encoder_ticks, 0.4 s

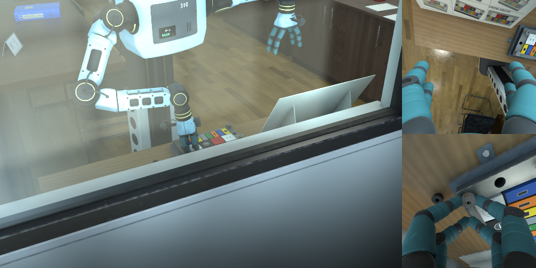R joints 27 43 -67 118 -141 79 104, 343 -101 60, 10 14 -98, -79 61 0, 14, tips 18 -15 130, 19 15 131, -19 5 130, -19 -5 130. L joints 117 98 -103 133 -83 103 -54, 322 361 337, 0 0 -100, 0 -100 0, 112, tips 19 66 131, 19 -66 131, -19 -66 131, -19 66 131. Torso joints 788. Base. Camera 1538 -896 966, -71 49 -51, 59 81 -3
2358,2535,1286,3391,441,2942,3232,14,18,-15,130,19,15,131,-19,5,130,-19,-5,130,3384,3160,878,3556,1107,3219,1434,112,19,66,131,19,-66,131,-19,-66,131,-19,66,131,788,0,0,2048

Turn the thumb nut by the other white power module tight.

2358,2534,1286,3392,439,2944,3238,32,19,-27,130,19,25,130,-19,21,130,-19,-21,130,3384,3160,878,3556,1106,3218,1434,112,19,66,131,19,-66,131,-19,-66,131,-19,66,131,788,0,0,2048
